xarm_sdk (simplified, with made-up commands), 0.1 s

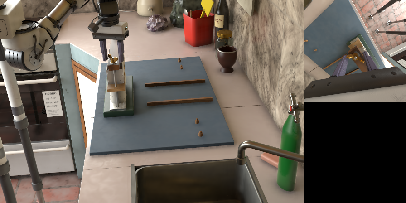R 558 -97 232, 0 0 -100, -93 36 0, 48. Base. Camera 641 -1421 767, 3 88 -48, 100 -6 -6
arm.set_servo_cartesian([557.9, -96.8, 231.8, 180.0, 0.0, -111.0])
arm.set_gripper_position(369)
base.move(0.0, 0.0, 0.0)

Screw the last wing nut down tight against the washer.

arm.set_servo_cartesian([557.8, -96.8, 231.8, 180.1, -0.1, -111.1])
arm.set_gripper_position(76)
base.move(-0.1, 0.0, 0.0)
